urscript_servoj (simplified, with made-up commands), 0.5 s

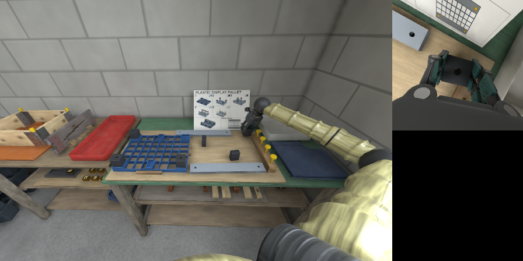R joints 144 96 40 100 75 76 28, 633 -775 77, 34 -12 -93, -35 -94 -1, 49. Torso joints 562. Base. Head -31 35. Camera 126 -71 629, 70 -41 -58, -52 -86 -1
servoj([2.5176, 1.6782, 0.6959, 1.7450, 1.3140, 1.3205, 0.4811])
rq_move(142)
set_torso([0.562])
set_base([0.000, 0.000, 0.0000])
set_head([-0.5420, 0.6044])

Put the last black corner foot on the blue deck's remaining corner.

servoj([2.4978, 1.4890, 0.6566, 1.8314, 1.3640, 1.2964, 0.7605])
rq_move(163)
set_base([0.000, 0.000, 0.0001])
set_head([-0.5401, 0.6047])
